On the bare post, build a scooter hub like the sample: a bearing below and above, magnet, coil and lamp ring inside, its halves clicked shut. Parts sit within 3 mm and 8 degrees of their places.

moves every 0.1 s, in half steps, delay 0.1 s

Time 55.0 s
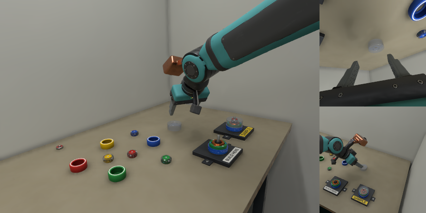C517 R517556417481576562405500470071

R468548556499474502500
R482554527499484502500
R494546510
R498528499
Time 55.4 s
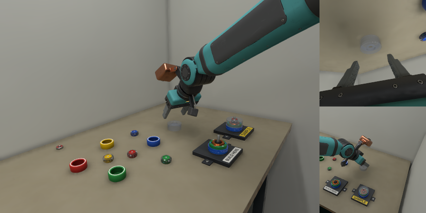C517 R512563427472577558410500456071

R501512498
R501502498
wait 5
R500496496
hold
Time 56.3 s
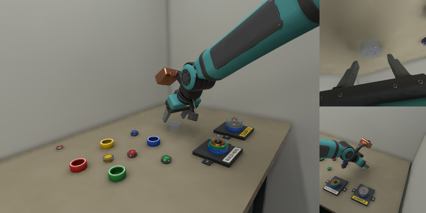C517 R512566427471576558410500455071

hold
hold
hold
R503510499
R503524499
